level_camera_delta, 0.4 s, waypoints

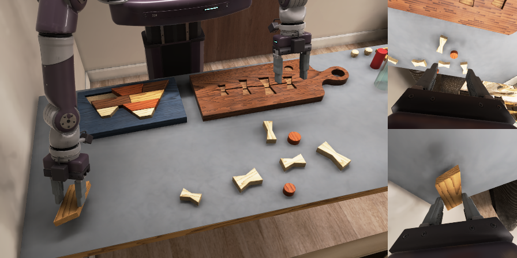R -319 750 429, -6 90 -43, 99 1 -12, 46. L 280 637 767, 9 92 -39, 97 0 23, 68. Base. Camera 828, -1 75 66, 100 1 0

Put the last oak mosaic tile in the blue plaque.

R551484571501443500490 L500500500 B500500500
